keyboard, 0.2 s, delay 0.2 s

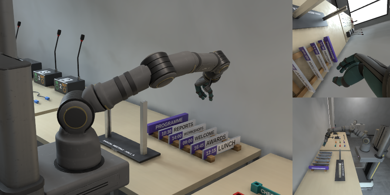R 238 476 1530, 35 88 32, -65 -2 76, 21, tips 13 22 105, 20 55 106, 5 55 105. Base. Camera 698, 0 30 95, 100 -1 0

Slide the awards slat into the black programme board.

> d7 f30 w1 x3
